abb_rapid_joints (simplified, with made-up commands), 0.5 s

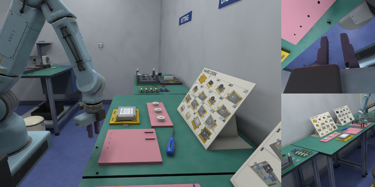R joints 75 23 -15 137 11 24 11, 73 -341 894, 0 -1 -100, -84 54 -1, 22. Torso joints 505. Base. Camera -508 -496 1219, 96 -3 -29, -3 -100 0
MoveAbsJ [75.5,23.2,-14.8,137.0,10.9,24.3,11.4], v10, fine, tool0;
g_MoveTo 22.0;
Set_torso [504.9];
Set_base [0.0,0.0,0.0];

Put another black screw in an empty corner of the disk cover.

MoveAbsJ [82.7,23.3,-5.2,136.2,-0.2,23.6,-14.2], v80, fine, tool0;
